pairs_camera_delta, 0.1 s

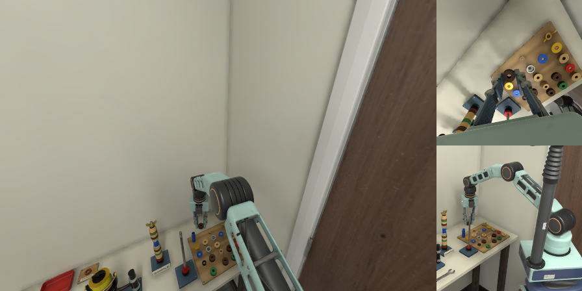R -96 434 804, -1 92 39, 100 0 1, 29. Base. Camera 800, 0 -93 -38

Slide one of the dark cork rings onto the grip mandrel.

position x=-3 y=-47 z=-27 rotation rx=-0.3 ry=-0.7 rz=-0.4 grip=-10 | base forward=+0 left=+0 turn_left=+0.0
